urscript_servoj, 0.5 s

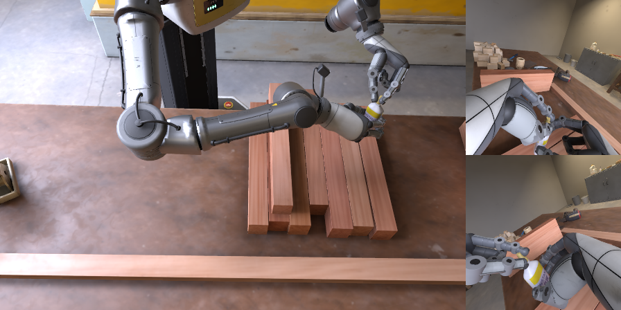R joints 57 49 -55 102 -134 33 -78, 662 15 177, 9 86 -50, 99 -11 0, 30, tips 14 25 134, 26 71 135, 7 72 135, -11 47 60. L joints 67 51 -71 127 23 -76 144, 657 33 232, 36 -64 -68, -87 -50 2, 0, tips 17 -39 134, 30 -54 135, 7 -47 73, -11 -44 64. Torso joints 662. Camera 869 -648 899, -41 38 -83, 68 73 0
servoj([1.0028, 0.8536, -0.9523, 1.7866, -2.3462, 0.5820, -1.3596]) # right
rq_move(180) # right
set_thumb([0.014, 0.025, 0.134]) # right
set_index([0.026, 0.071, 0.135]) # right
set_middle([0.007, 0.072, 0.135]) # right
set_ring([-0.011, 0.047, 0.060]) # right
servoj([1.1676, 0.8819, -1.2322, 2.2137, 0.3927, -1.3251, 2.5075]) # left
rq_move(255) # left
set_thumb([0.017, -0.039, 0.134]) # left
set_index([0.030, -0.054, 0.135]) # left
set_middle([0.007, -0.047, 0.073]) # left
set_ring([-0.011, -0.044, 0.064]) # left
set_torso([0.662])

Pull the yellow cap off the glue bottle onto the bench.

servoj([1.0038, 0.8545, -0.9538, 1.7859, -2.3421, 0.5813, -1.3606]) # right
rq_move(218) # right
set_thumb([0.016, 0.069, 0.115]) # right
set_index([0.023, 0.049, 0.127]) # right
set_middle([0.006, 0.051, 0.126]) # right
servoj([1.1671, 0.8828, -1.2323, 2.2139, 0.3896, -1.3245, 2.5073]) # left
set_thumb([0.018, -0.056, 0.128]) # left
set_index([0.021, -0.040, 0.128]) # left
set_middle([0.007, -0.048, 0.068]) # left
set_ring([-0.011, -0.046, 0.060]) # left
